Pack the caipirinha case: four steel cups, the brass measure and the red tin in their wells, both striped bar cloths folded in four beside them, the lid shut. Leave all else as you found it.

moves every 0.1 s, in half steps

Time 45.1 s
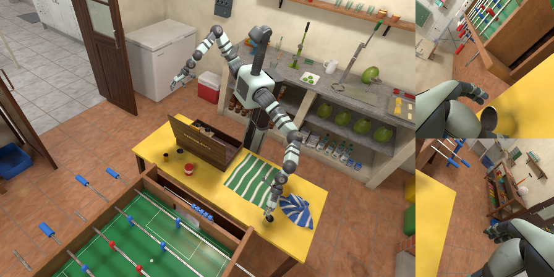C545 R465737617499600500407499463080t513490603i518589604m503590605r489590602e529650670 L611790407501600503531497595063t513498605i520423605m505423606r492466555e647725489

L521502447496480501500
L514498470496488501500
hold
hold
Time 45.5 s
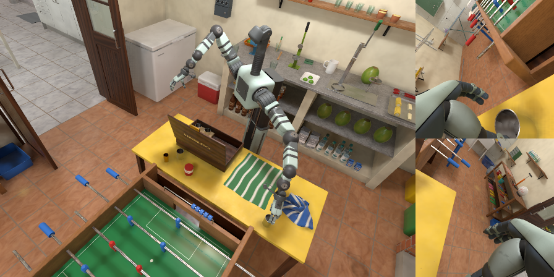C545 R465737617500600500407500463080t513490603i518589604m503590605r489590602e529650670 L614791399500600500521500598063t513498605i520423605m505423606r492466555e641723486

L501498504500500500500
L501498504
hold
hold
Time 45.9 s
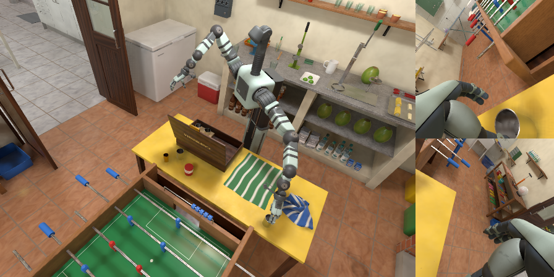C545 R465737617500600500407500463080t513490603i518589604m503590605r489590602e529650670 L614791399500600500521500598063t513498605i520423605m505423606r492466555e640723486

L502506509t500503500i500497500m500497500
L503520517
L504532519
L505538515
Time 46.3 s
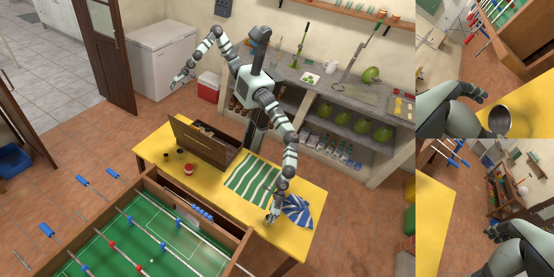C545 R465737617500600500407499463080t513490603i518589604m503590605r489590602e529650670 L614795401500600501521499598068t513501604i520420605m505420606r492466555e642726487

L502536509
L501530504
L501518504
hold
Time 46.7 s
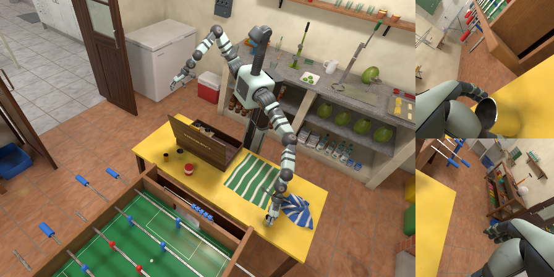C545 R465737617500600500407500463080t513490603i518589604m503590605r489590602e529650670 L614802402500600500521500598068t513501604i520420605m505420606r492466555e641729487

L501498504
hold
hold
hold
hold
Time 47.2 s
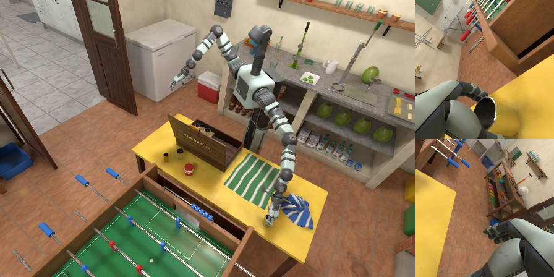C545 R465737617500600500407499463080t513490603i518589604m503590605r489590602e529650670 L614803402500600500521500598068t513501604i520420605m505420606r492466555e641729488

L501496506
L500496508
hold
hold
hold
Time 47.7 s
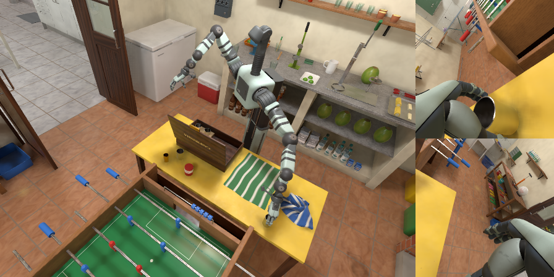C545 R465737617500600500407499463080t513490603i518589604m503590605r489590602e529650670 L614802403500600500521500598068t513501604i520420605m505420606r492466555e642729488

Lt500497500i500502500m500502500
Lt500494500i500506500m500505500
Lt500491500i500509500m500509500
Lt500489500i500511500m500511500
Lt500489500i500511500m500511500
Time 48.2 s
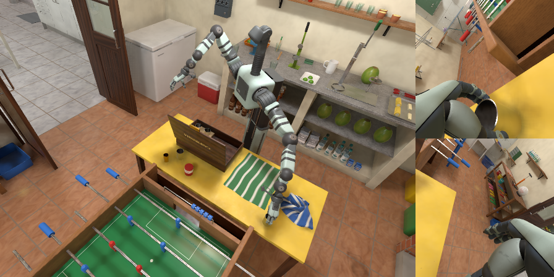C545 R465737617500600500407500463080t513490603i518589604m503590605r489590602e529650670 L614802403500600500521500598048t513491605i520431605m505430606r492466555e642729488

Lt500496500i500502500m500502499
Lt500487498i500505499m500506498r500500499
Lt501476496i499509499m500510497r500500497
Lt502472494i499513498m500514497
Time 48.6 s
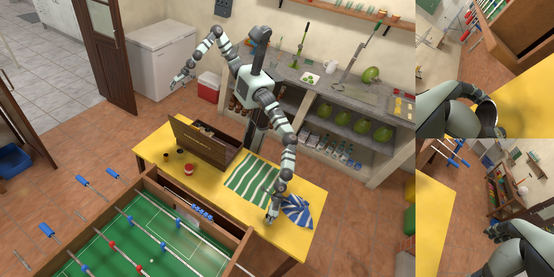C545 R465737617500600500407500463080t513490603i518589604m503590605r489590602e529650670 L614802403500600500521500598043t513487604i520434605m505431605r492466553e642729488

Lt502474494
Lt502472492i499516497m500517496r500500498
Lr500500498
Lr500500498
L501490504
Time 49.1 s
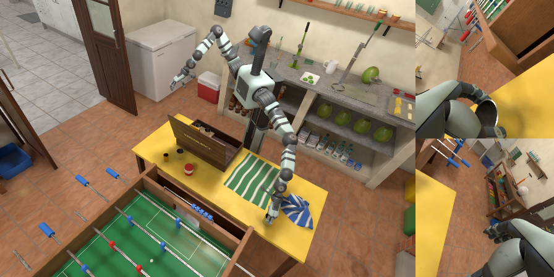C545 R465737617500600500407500463080t513490603i518589604m503590605r489590602e529650670 L614802403500600501521500598042t513487604i520435605m505431605r492466550e642729488

L499468504t501477495i498512498m500514497r500500498
L498452512500502500500t500482497i499509499m500511498e520486504
L497452536502510500500t500483497i499508499r500499498e539496518
L498458557502516500500t501481497i499509499
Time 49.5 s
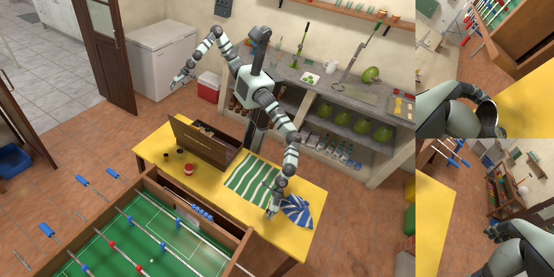C545 R465737617500600500407500463080t513490603i518589604m503590605r489590602e529651670 L614794408500600501526499596042t513488605i520435605m505431605r492466548e647727490

L499458571502520500500t501479496i499510499m500512498
L497460585502524502500t502475494i498511498m499513497r500499499
L491462592500528502500t502472493i498513498m499515497
L485462593498530502500m500515496
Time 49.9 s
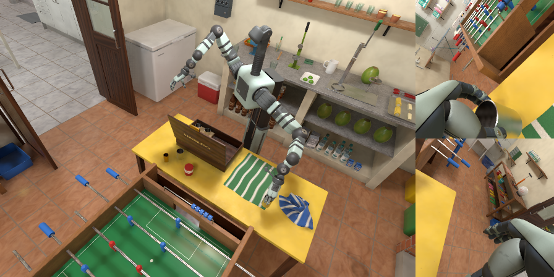C545 R465737617500600500407499463080t513490603i518589604m503590605r489590602e529651670 L613785425500600501544499590042t513488604i520435605m505432605r492465547e660730501

L481464592498528502500t502472493i499513497r500499499e539520549
L482468596495524503500
L486468595495520503500t502474494i499512498
L487464593500520502500t502475494m499514497
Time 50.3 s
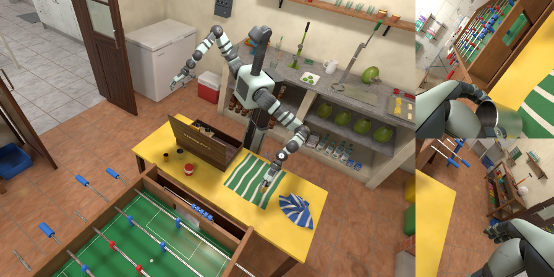C545 R465737617500600500407500463080t513490603i518589604m503590605r489590602e529651669 L609778446499600497559503581042t513488605i520435605m506432605r492464546e669734512

L486458585502522500500e523482525
L483456572504522499500t501476495i499511498m500513497e524454511
L482462556505518497500t501477495i499510498m500512497e518446500
L486470538505514497500e511464496
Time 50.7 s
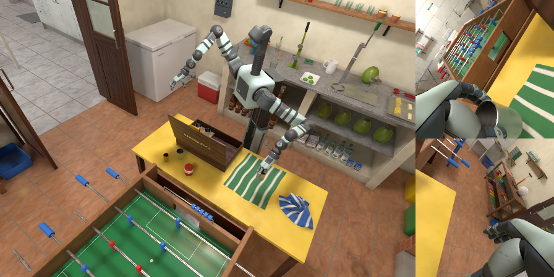C545 R465737617500600500407499463080t513490603i518589604m503590605r489590602e529650669 L606769459501600499570500571042t514488605i520435605m505432605r492464546e674726516

L492482521504510501500t501478495e503482496
L498492510502504500500
Lt501477495
hold
Lt501475494i498511498m500513497
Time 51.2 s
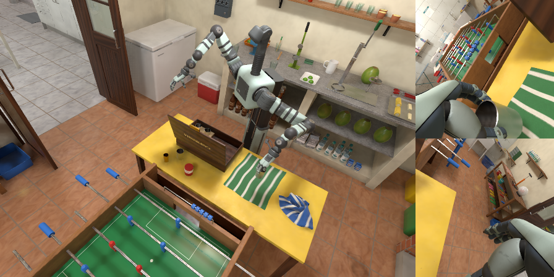C545 R465737617499600500407499463080t513490603i518589604m503590605r489590602e529650669 L605767461501600500572499569042t514488605i520435605m505432605r492464546e675723515

hold
hold
L500498500
hold
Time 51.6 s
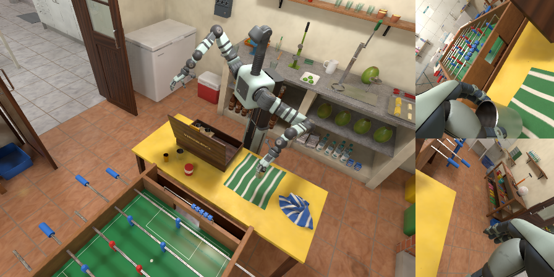C545 R465737617500600500407499463080t513490603i518589604m503590605r489590602e529650669 L605767461500600501572499569042t514488604i519435605m505432605r492464546e675723515

L502498502
Lt500476495
hold
B500499500
B502496500
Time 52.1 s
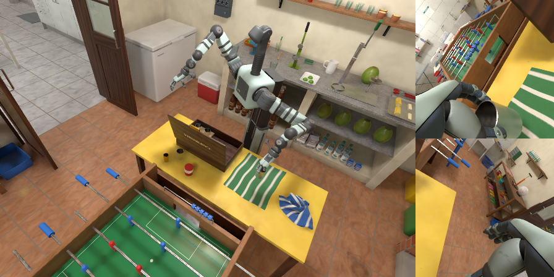C545 R465737617500600500407499463080t513490603i518589604m503590605r489590602e529650669 L605767461500600501572499569042t513488605i519435605m505432605r492464546e675723515

B504489500
B507482500
B510475500
B513469500
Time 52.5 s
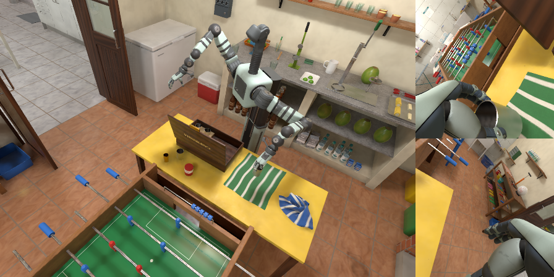C545 R460737622499600500407499463080t513490603i518589604m503590605r489590602e523651675 L600767466500600501572499569042t513488605i519435605m505432605r492464546e669723521

B514463500
B516458500
B518453499
B520448499
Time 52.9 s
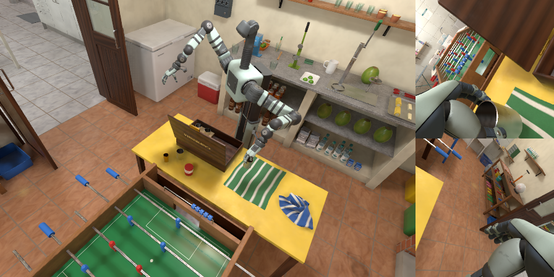C545 R446737637499600500407499463080t513490603i518589604m503590605r489590602e510650690 L586767481500600501572499569042t513488605i519435605m505432605r492464546e655723535

B522444500
B524441500
B525438500
B525437500
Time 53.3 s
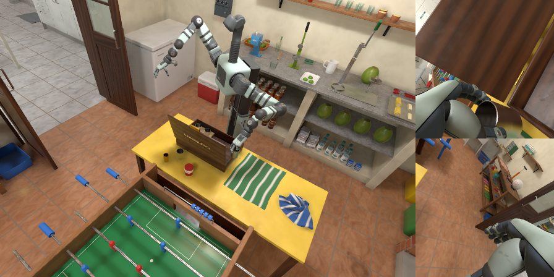C545 R427737658500600500407500463080t513490603i518589604m503590605r489590602e490650710 L566767502500600500572499569042t513488605i519435605m505432605r492464546e636723556

B525436500
B525435499
B525434499
B525437500
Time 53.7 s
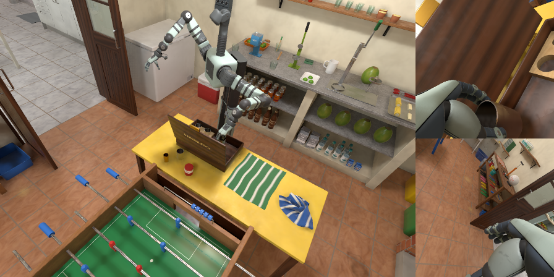C545 R406737681499600500407499463080t513490603i518589604m503590605r489590602e469650733 L545767524500600501573499569042t513488605i519435605m505432605r492464546e614723579

B525438500
B524440500
B522443500
B520447500
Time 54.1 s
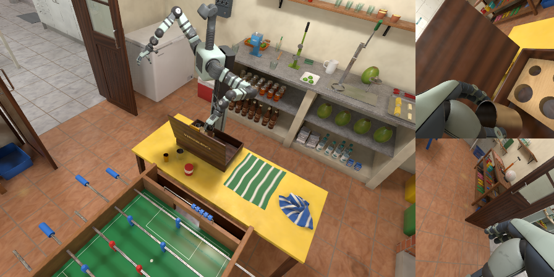C545 R385738702500600500407500463080t513490603i518589604m503590605r489590602e449650754 L524767546501600500572499569042t513488605i519435605m505432605r492464546e595723600

B519452500
B517457499
B515461499
B513467500
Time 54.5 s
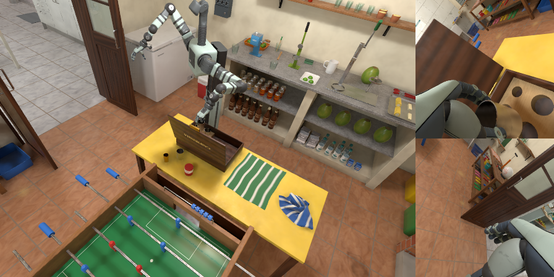C545 R371738718500600500407500463080t513490603i518589604m503590605r489590602e435650770 L510767561501600500573499569042t513488605i519435605m505432605r492464546e580723615

B511473500
B508480500
B505486500
B503493500
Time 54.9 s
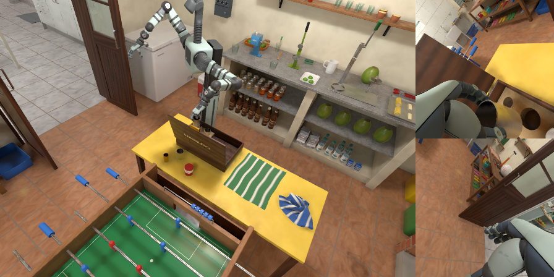C545 R363738726500600500407500463080t513490603i518589604m503590605r489590602e428650777 L503767569501600500573499569042t513488605i519435605m505432605r492464546e573723623

B502498501
B504498505
B508496510
B513493514
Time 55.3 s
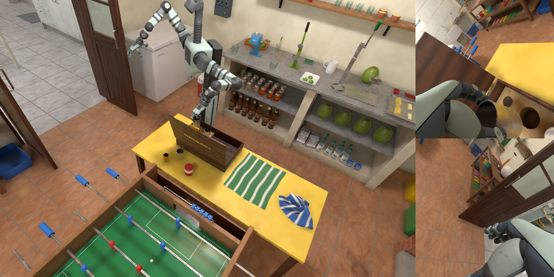C545 R362737723499600500408499462080t513490603i518589604m503590605r489590602e425650777 L504767569500600501571499570042t513488605i519435605m505432605r492464546e572723624

B518490518
B522488523
B526486527
Lt500476494m501512497 B529484531
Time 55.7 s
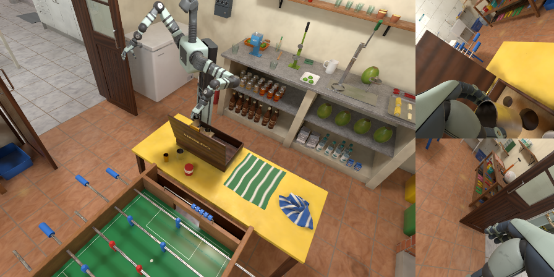C545 R351737715500600500410499455080t513490603i518589604m503590605r489590602e410650772 L502767570500600500567499575042t513488605i519435605m505432605r492464546e567723630

B533483536
B537481540
B541479543
Lt501474494i499512498m500514497 B544478546
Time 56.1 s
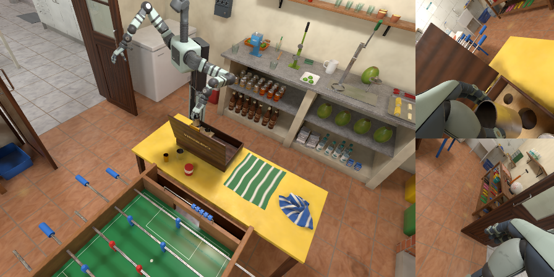C545 R334737697499600500417499445080t513490603i518589604m503590605r489590602e386650761 L502767572500600501557499582042t512488604i519435605m505432605r492464546e559723639

B548476550
B551474554
Lt502475494i499511498 B552474555
B555473559
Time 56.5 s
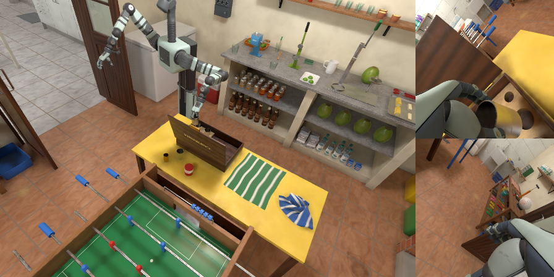C545 R314737671500600500427499432080t513490603i518589604m503590605r489590602e355650742 L501767575500600501543499590042t511488604i520435605m506432606r492464546e546723650

Lt503476495m500513497 B558471561
B559470562
B562470565
B563470566
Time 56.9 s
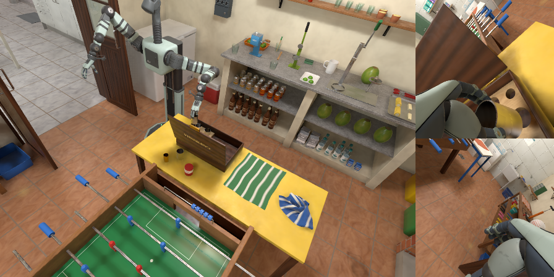C545 R297737635500600499441499419080t513490603i518589604m503590605r489590602e323650713 L499767577500600500524500597042t512488604i520435605m506432606r492464546e529723660

B564469566
B564469567
B564469568
B565468569
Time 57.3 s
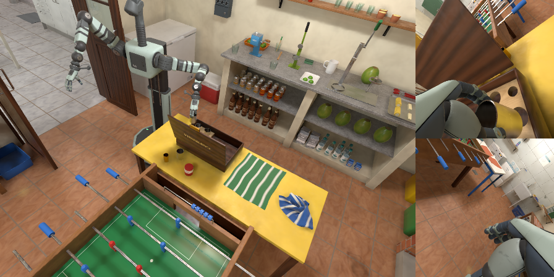C545 R287737593500600500460500409080t513490603i518589604m503590605r489590602e296650675 L496767579500600501503499600042t512488604i520435605m506432606r492464546e508723667

B566468569
B565469567
B565469568
B563469566
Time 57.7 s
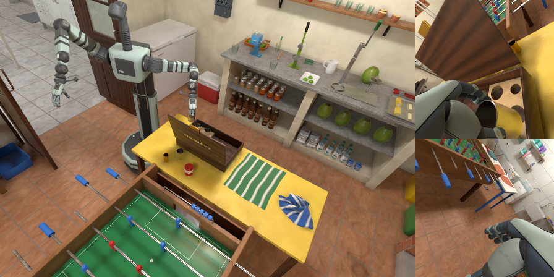C545 R285738550500600500480500402080t513490603i518589604m503590605r489590602e277650632 L493767581500600501482499598042t512488604i520435605m506432606r492464546e486723669

B562470566
Lt503476495 B561470564
B558471561
B556472559
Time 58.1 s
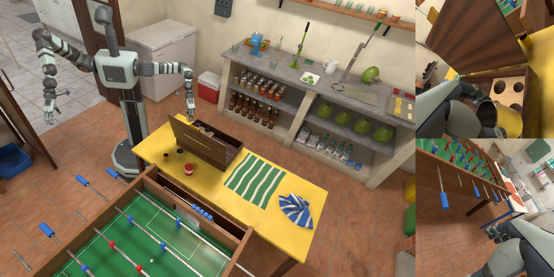C545 R292738511500600500500500400080t513490603i518589604m503590605r489590602e268650590 L490767582500600501463499593042t513488604i520435605m506432606r492464546e466723667

B554473557
B552474555
B548476551
B545477548
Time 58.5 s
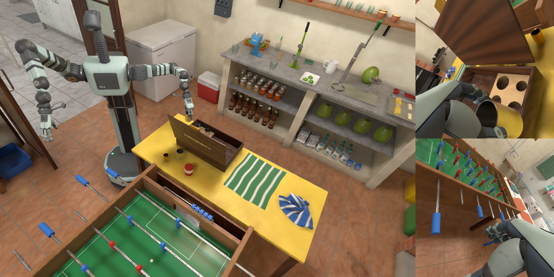C545 R305737478500600500517500401080t513490603i518589604m503590605r489590602e267650552 L487767582500600501448499585042t514488604i520435605m506432606r492464546e449723662

B541479544
B538481541
B535482537
B531483533
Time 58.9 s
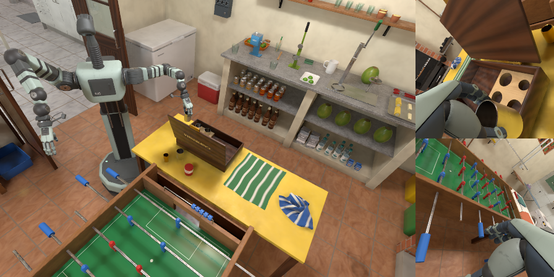C545 R318737456500600500529500404080t513490603i518589604m503590605r489590602e271650524 L485767582500600500437499578042t514488604i520435605m506432606r492464546e437723656

B527485529
B523488524
B519490519
B515492516
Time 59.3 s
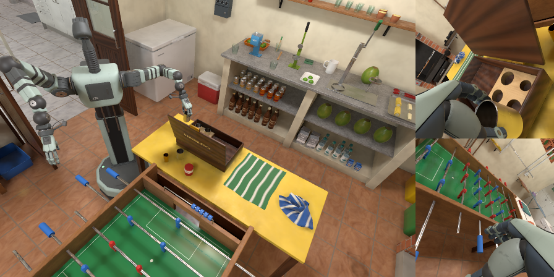C545 R327738443500600500537500407080t513490603i518589604m503590605r489590602e275650507 L484767581500600501431499573042t514488604i520435605m506432606r492464546e430723652

B510495511
B506497507
hold
hold
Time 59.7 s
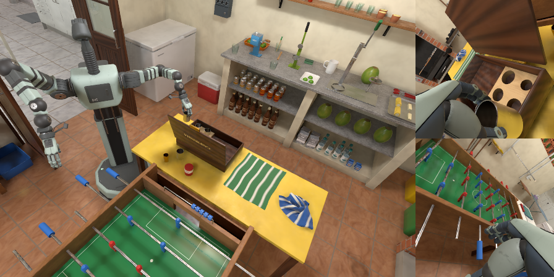C545 R330737439500600500539500408080t513490603i518589604m503590605r489590602e276650502 L484767582500600500430499571042t514488604i520435605m506432606r492464546e428723651

hold
hold
hold
L516506483500508500500
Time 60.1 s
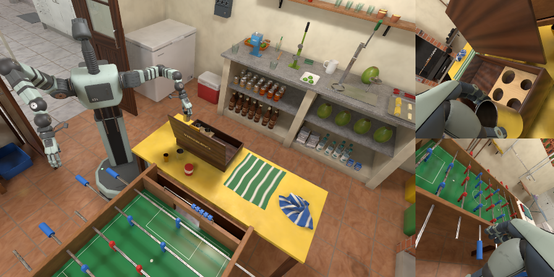C545 R330737440500600499539499408080t513490603i518589604m503590605r489590602e276650502 L484767582499600500430499571042t514488604i520435605m506432606r492464546e428723651

L536514465500518500500
L554520448500526500500
L566524440500532500500
L571526435500534498500
